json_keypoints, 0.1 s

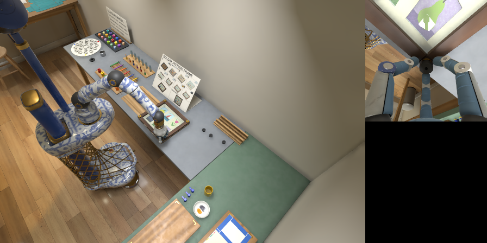R 404 -379 875, 0 0 -100, 40 -92 0, 33, tips 0 -25 146, 21 12 147, -21 12 147. Base. Camera 67 -1133 2186, 33 49 -81, 82 -57 0
{"arm": {"points": [404.3, -379.5, 994.6, 393.6, -355.0, 874.7, 414.6, -403.3, 874.5], "thumb": [0.0, -24.7, 146.5], "index": [21.0, 11.9, 146.8], "middle": [-21.0, 11.9, 146.8]}, "base": [0.0, 0.0, 0.000]}

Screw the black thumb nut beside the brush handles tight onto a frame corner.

{"arm": {"points": [404.4, -380.3, 994.5, 383.3, -363.4, 874.7, 425.4, -394.5, 874.3], "thumb": [0.0, -24.4, 146.4], "index": [20.6, 11.6, 146.7], "middle": [-21.5, 11.5, 146.7]}, "base": [0.2, 0.0, 0.000]}
